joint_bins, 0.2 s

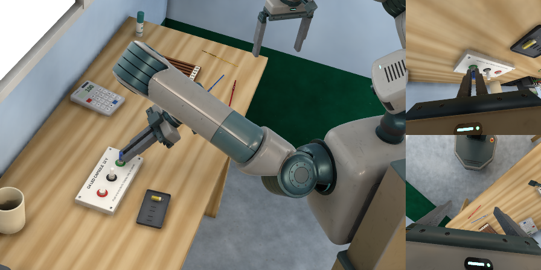R joints 119 8 -86 88 -61 99 -98, 519 54 286, 0 0 -100, 0 100 0, 128. L joints -43 132 18 134 73 -89 163, 428 526 47, 2 71 -70, -100 2 -1, 11. Torso joints 604. Camera -733 937 1306, 64 -36 -68, -36 -92 14

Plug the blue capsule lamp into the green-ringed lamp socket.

128 128 128 128 128 128 128 255 127 128 128 128 127 128 129 1 128
